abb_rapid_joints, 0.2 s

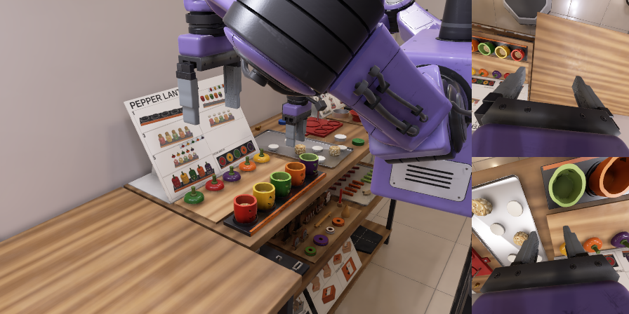R joints 127 55 34 117 -61 -71 76, 444 -273 893, 0 1 -100, 14 99 1, 50. L joints 162 61 44 120 -16 -115 78, 383 259 1153, 0 0 -100, 13 99 0, 94. Torso joints 758. Base. Camera 31 760 1341, 48 -77 -42, -86 -52 -2
T_ROB_R: MoveAbsJ [127.4,55.4,34.1,116.5,-61.0,-70.6,75.8], vmax, fine, tool0;
T_ROB_R: g_MoveTo 49.7;
T_ROB_L: MoveAbsJ [161.8,60.5,44.4,120.0,-15.7,-115.4,78.2], vmax, fine, tool0;
T_ROB_L: g_MoveTo 94.0;
Set_torso [757.7];
Set_base [0.0,0.0,0.0];

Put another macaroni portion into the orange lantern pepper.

T_ROB_R: MoveAbsJ [128.4,63.2,31.3,110.2,-61.0,-74.0,64.9], vmax, fine, tool0;
